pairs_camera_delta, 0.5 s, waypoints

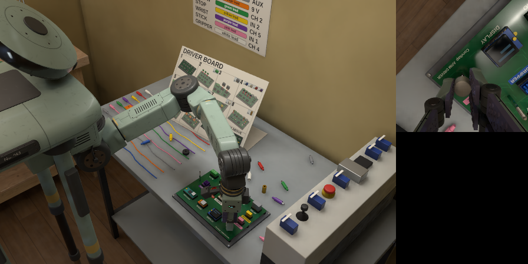R 94 267 1153, 1 77 64, 6 -64 77, 17. Base. Camera 995, 0 -77 -63

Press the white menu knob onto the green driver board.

position x=+0 y=+14 z=+12 rotation rx=+0.0 ry=+0.0 rz=-0.1 grip=-8 | base forward=+0 left=+0 turn_left=+0.0
